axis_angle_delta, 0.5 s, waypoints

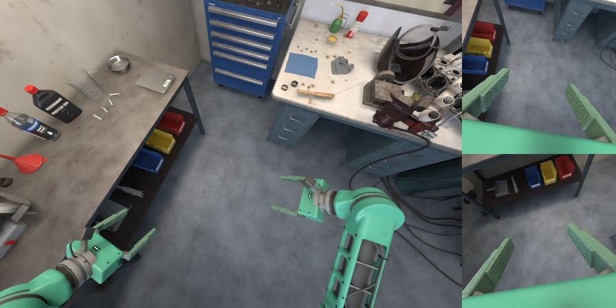R 331 -172 1103, 26 62 -74, 92 -38 0, 98. L 233 289 1136, 58 -31 -76, -49 -87 -2, 104. Base. Head 0 68. Camera 257 0 1654, 37 0 -93, 0 -100 0

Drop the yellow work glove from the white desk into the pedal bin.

right position: 0.0 0.0 0.0
left position: 0.0 0.0 0.0; rotation: -0.07 -0.93 0.36 0.1
base: 4.3 -13.9 -7.9
